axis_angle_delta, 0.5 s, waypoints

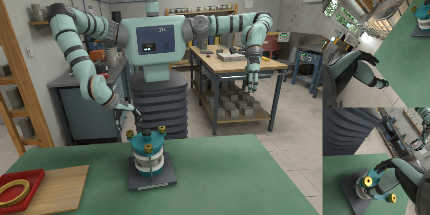R 430 -172 206, 0 -1 -100, -35 94 -1, 54, tips 12 6 105, 20 72 105, 5 73 106. L 422 313 301, 0 0 -100, -94 33 0, 56, tips 13 -5 105, 21 -73 106, 6 -73 105. Base. Camera 1098 -128 574, -90 11 -42, 16 99 -7

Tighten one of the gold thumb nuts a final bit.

right position: 0.0 0.2 -2.8; rotation: 0.32 -0.10 -0.94 0.8; gripper: 2.7; thumb: 0.0 1.3 0.0; index: 0.0 -1.5 0.0; middle: 0.0 -1.6 0.0
left position: 0.0 -0.1 0.0; rotation: 0.16 -0.34 -0.93 0.5; gripper: 5.6; thumb: 0.0 0.0 0.0; index: 0.0 0.0 0.0; middle: 0.0 0.0 0.0
base: 0.0 0.0 0.0
